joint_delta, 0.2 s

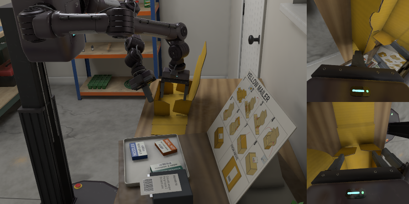R joints 92 3 -113 61 -71 20 60, 528 -8 99, -13 5 -99, -99 0 13, 88. L joints 68 48 -109 118 -14 -29 31, 425 2 76, 41 -56 -72, 87 0 50, 0. Torso joints 830. Base. Camera 640 -1331 728, -14 89 -44, 99 12 -5

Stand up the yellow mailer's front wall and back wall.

R494506492525507503514501 L500499500498501500500500 B500500500
